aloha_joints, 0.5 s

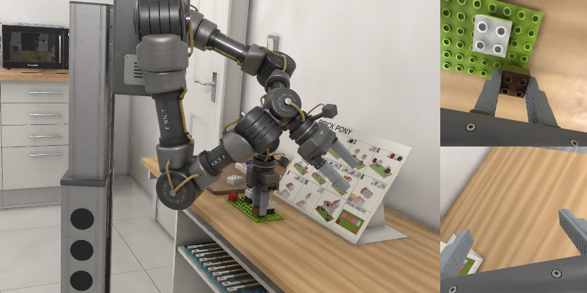R joints 6 -3 22 135 -42 -89 49, 502 -346 251, 75 -22 -63, -42 -89 -19, 110. L joints 71 -6 -115 89 -66 -19 28, 370 -20 37, 0 0 -100, 38 -93 0, 30. Torso joints 845. Base. Camera 112 -1443 566, 9 97 -24, 99 -7 7
[1.238, -0.113, -2.015, 1.560, -1.160, -0.324, 0.492, 0.28, 0.105, -0.047, 0.386, 2.362, -0.737, -1.546, 0.861, 1.00, 0.845, 0.000, 0.000, 0.000]

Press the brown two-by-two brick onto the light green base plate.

[1.208, -0.117, -2.034, 1.511, -1.129, -0.335, 0.452, 0.00, 0.106, -0.046, 0.386, 2.359, -0.738, -1.545, 0.863, 1.00, 0.845, 0.000, 0.000, 0.000]
